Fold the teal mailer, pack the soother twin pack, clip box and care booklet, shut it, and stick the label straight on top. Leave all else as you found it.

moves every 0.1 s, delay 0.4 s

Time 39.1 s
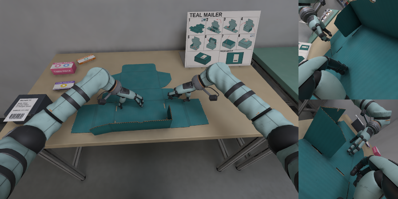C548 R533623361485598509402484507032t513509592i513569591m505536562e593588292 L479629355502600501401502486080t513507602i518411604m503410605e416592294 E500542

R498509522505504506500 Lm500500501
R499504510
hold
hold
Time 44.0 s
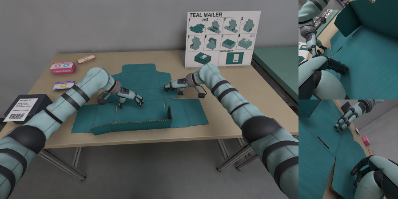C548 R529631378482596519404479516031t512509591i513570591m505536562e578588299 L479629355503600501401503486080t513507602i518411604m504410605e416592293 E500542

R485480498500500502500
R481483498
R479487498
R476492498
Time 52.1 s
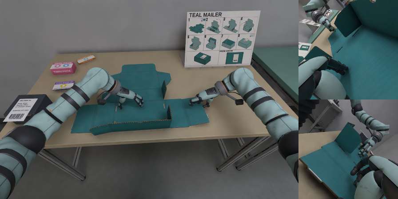C548 R555627353474597498404474492033t513508591i513570591m505536562e599589288 L479629355503600501401503486080t514507603i518411604m504411605e415592293 E500542

R465464498 Lm500497501
R459467497t499502499
R455472496
R452479496
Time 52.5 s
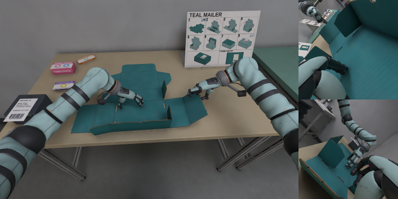C548 R548611353467594498406467492032t513509591i513570591m505536562e600585289 L479629355502600501401503486080t514507602i518411604m503411605e415592294 E500542

R451485496 Lm499498500
R450493496t500499500
R449500496
R451508496
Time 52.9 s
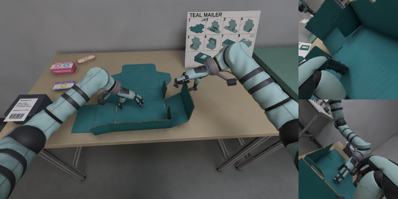C548 R531597351467594497406467493030t513510591i513570591m505536562e596581294 L479629355503600501401503486080t514506602i518411604m504410606e416592294 E500542

R454514497t500499500
R464516497
R479512498
R508497501t501499500
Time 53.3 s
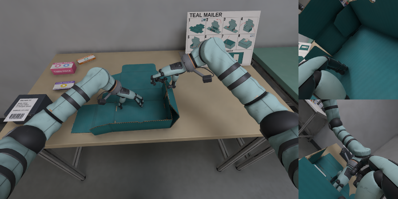C548 R509593349467594497406466492030t512510591i513570591m505536562e585581300 L479629355502600501401502486080t514506602i518411604m503410605e416591294 E500542

R533482503
R538481503 Lm500499501
R533487503
R529490503
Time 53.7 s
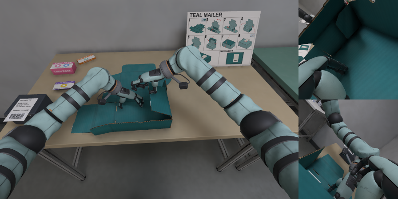C548 R493599348466594497406466492031t512509591i513570591m505536562e575585301 L479629355502600501401502486080t514506602i518411604m503410605e416591294 E500542

R526490502499501500500
R522489500499505497500
R517488498499509494500
R515486497500510493500
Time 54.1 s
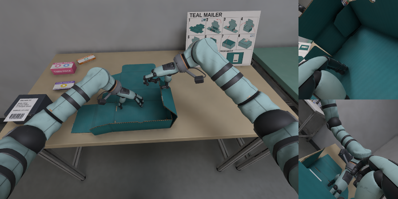C548 R507593349466594498406466493031t513509591i513570591m505536562e584581300 L479629355502600501401502486080t514506602i518411604m503410605e416591294 E500542

R515486497500511492500 Lt501500500
R516486497499511492500 Lt501500500m500499502
R515487498499510493500 Lt500499500
R509492499499506496500 Lt500499500
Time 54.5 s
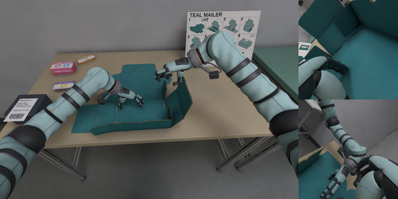C548 R517588349470595499405470500032t513509591i513570591m505536562e592578298 L479629355502600501401502486080t514506602i518411604m504410605e416591294 E500542

Lt500499500
R500499500500500500500 Lt501500500m500500501
Lt501500500
Lt500500501
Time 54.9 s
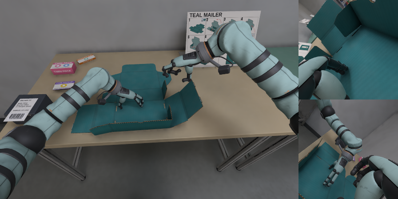C548 R524582348482598503403482516032t513509591i513570591m505536562e600571296 L479629355502600501401503486080t514506602i518411604m504410605e416592294 E500542

Lt500500501m499500500
Lt500499500
hold
Lt500499500
Rt500500502i500502503m500500502 Lt500499500
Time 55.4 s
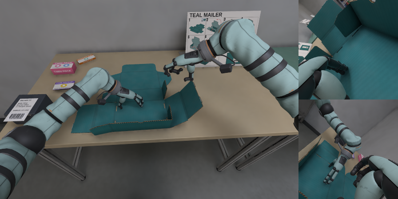C548 R524582348483598503403483518032t513509591i513570591m505536562e601570296 L479629355503600501401503486080t514507602i518411604m504410606e416592293 E500542

Rt502495508i500507510m499501515
Rt501489512i502514513m498517534
Rt498484510i503515509m498538539 Lm500500501
Rt501486505i505511503m499547528
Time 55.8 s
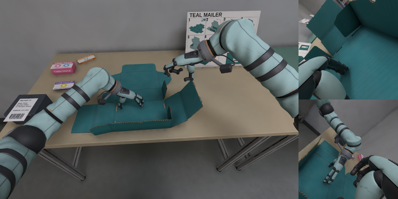C548 R524582348483598503403483518032t513509591i513570591m505536562e600570296 L479629355502600501401502486080t514507602i518411604m503410605e416592294 E500542

Rt500492500m500538510
Rt500497499m500522500 Lm500500502
hold
Rt499499500
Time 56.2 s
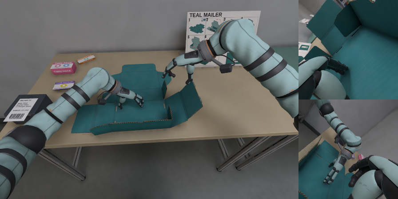C548 R524582348483598503403483518065t513495604i515587604m503559601e600570296 L479629355502600501401502486080t514507602i518411604m503410605e416592294 E500542

Rm500501500
hold
hold
hold
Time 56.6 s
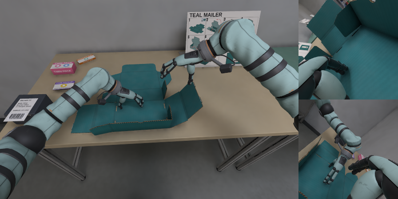C548 R524582348483598503403483518081t513490603i518590604m503589605e600570296 L479629355502600501401503486080t514507602i518411604m503410605e416592294 E500542

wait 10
L500504499499499503500
L498485498499498503500m500501501
L497461496499496503500t499502501
L496445494499496502500t499504501m500501499
R497500498 L494443491499496502500m500500499
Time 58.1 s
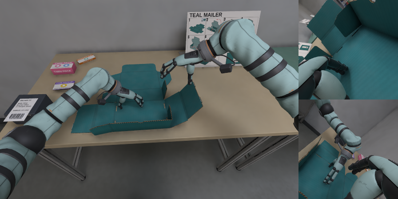C548 R524582348483598503403483518081t513490603i518590604m503590605e600570296 L479629355502600501401503486080t514507602i518411604m503410605e416592294 E500542

R485513501500502497500 L486449485499495501500
R472526506499504495500 L476457479499495501500
R465532509499504494500 L466468473499496501500
R464534508499504494500 L461477469499496500500
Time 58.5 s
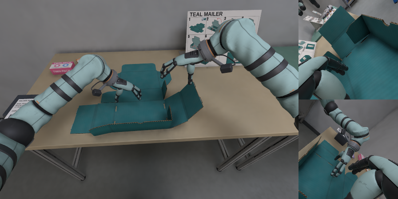C549 R524582347483598503403483518081t513490603i518590604m503590605e600569295 L477612353499600500402500480080t513509603i518411604m503411606e410585294 E500542

R467536507499504495500 L459481466499496500500
R472538505499504495500 L459482464498496501500e463487467
R480542504500504494500 L460482464498496501500
R487545503500504495500 L460485464499495501500
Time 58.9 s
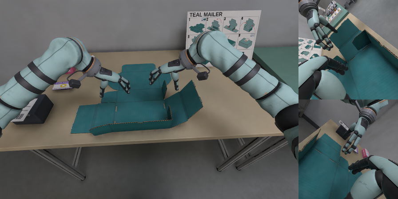C548 R512594351490599502403490523081t513490603i518590604m503590605e592573299 L466596343498600500404498473080t513510603i518411604m503411605e398575291 E500542

R492547501500503497500 L459492464499495501500
R495545500 L459499464498496501500
R498532499 L460507463498496501500e479485445
R500518499 L464511466498496501500e485490448
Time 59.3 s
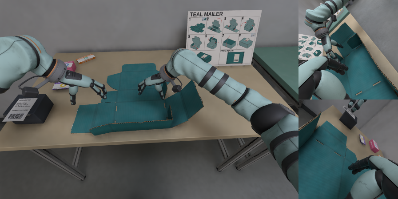C549 R502611353498600500404499528081t513490603i518590604m503590605e581578302 L448588328497600500406497466080t513510603i518411604m503411605e381568276 E500542

R501512499 L478508478e493494469
R502510499
R502510499 L500500499499500501500
hold
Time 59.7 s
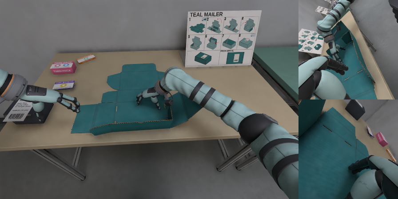C548 R500628354500600499405500530081t513490603i518590604m503590605e576587299 L430590313496600499409496460080t513510603i518411604m503411605e368560252 E500542

R501508500m501499502 L500499501
Rm501498502
Rm501499503
hold
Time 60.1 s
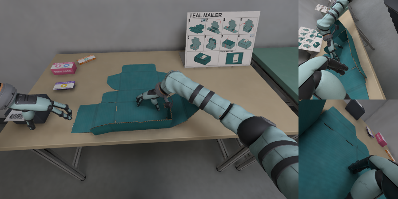C548 R499630355498600501405498530081t513489603i518590604m503591604e575589300 L426592310496600498409495459080t513510603i518411604m503411605e366559245 E500542

L501499501
Rm501499502 L501500502
Rt499501500m501499502
L500499500
hold
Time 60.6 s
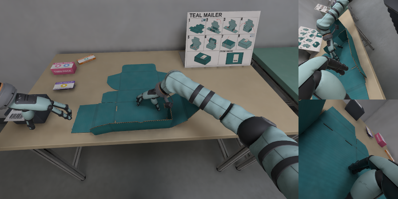C548 R499629355498600501405497530081t513489603i518590604m503590605e575589299 L426591310495600498409495459080t513510603i518411604m503411605e366559245 E500542

hold
Rt499502501 Lm500501500
Li499500500m500512500
Li497500500m500535490
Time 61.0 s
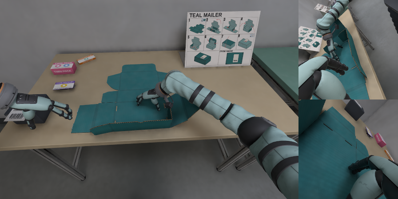C548 R499629355497600502405497530081t513489603i518590604m504590605e575589299 L426592311495600498409495459080t513510603i518411604m503411605e366559246 E500542

Li496500500m501547470
Li496500500m502538460
Lm502518468
Rt499502500 Lm501505484
hold
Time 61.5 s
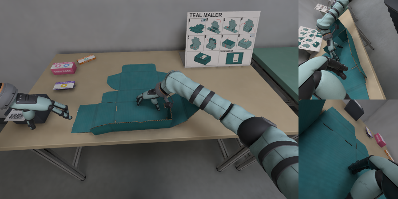C548 R499629355497600502405497530081t513489603i518590604m504590605e575589299 L426592311495600498409495459074t513510603i516411604m503435601e366559246 E500542

hold
Lm500500499
hold
Rt499502500
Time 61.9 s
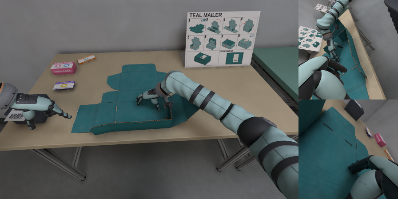C548 R499629355497600502405497530081t513489603i518590604m504590605e575589299 L426592311495600498409495459060t513510603i513412604m505463564e366559246 E500542

Rm500498502 L500501500
Rt499503500 L503517496500499501500
Rt499504501 L507536491
Rt499505501 L509544489500499501500
L510546489499499501500e505531492
Rt499506501 L513545491499498502500e507534495
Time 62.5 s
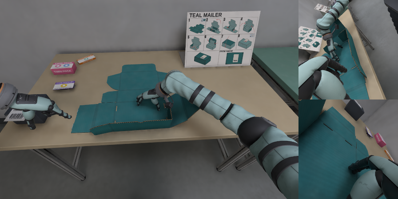C548 R499629355497600502405497530081t513489603i518590604m504590605e575589299 L426592311495600498409495459060t513510603i513412604m505463562e366559245 E500542

Rt500506501 L519542493e510534500
Rt500505501 L529534498500499501500e514534510
Rt500504500m501497501 L535526504e518533519
Rt500503500 L518514515e513520519
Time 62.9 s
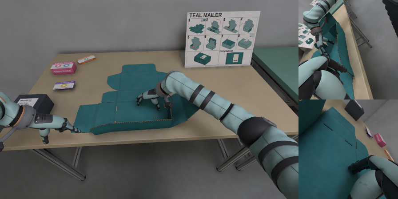C548 R499629355497600502405497530081t513490603i518590604m503590605e575589299 L430611306494600497410493457060t513510603i513412604m505463562e367570242 E500542

L496502526500499500500e506506516
L488498531500501500500
L490497533500504500500
Rm500496502 L496497534500507500500
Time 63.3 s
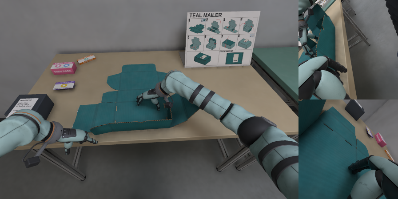C548 R499629355498600501405497530081t512492603i518590604m503590605e575589300 L441627305492600496411491456060t513510603i513412604m505463562e374586246 E500542

L503498534501508500500
Rt500503501 L512498532500508499500
L519498528498509499500
L525498523495509499500i499497499
